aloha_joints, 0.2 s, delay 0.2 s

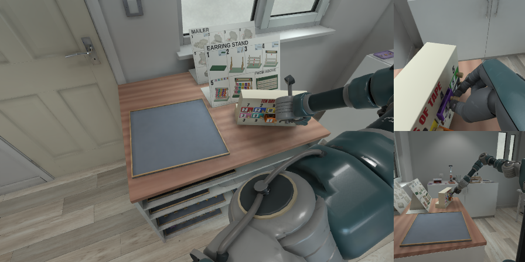R joints 49 119 -97 106 -146 60 2, 153 -741 921, 39 -51 -76, -80 -61 0, 0, tips 16 37 124, 16 57 125, 7 45 63, -10 43 56, -22 42 51. Torso joints 700. Base. Head -50 48. Camera 102 -68 1420, 43 -51 -74, -77 -64 0
[0.854, 2.069, -1.697, 1.842, -2.545, 1.044, 0.041, 0.00, 0.016, 0.037, 0.124, 0.016, 0.057, 0.125, 0.007, 0.045, 0.063, -0.010, 0.043, 0.056, -0.022, 0.042, 0.051, 0.700, 0.000, 0.000, 0.000, -0.872, 0.833]

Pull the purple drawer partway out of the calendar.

[0.851, 2.086, -1.709, 1.875, -2.557, 1.051, 0.060, 0.00, 0.019, 0.065, 0.112, 0.021, 0.031, 0.112, 0.007, 0.045, 0.062, -0.010, 0.044, 0.056, -0.021, 0.041, 0.052, 0.700, 0.000, 0.000, 0.000, -0.872, 0.833]
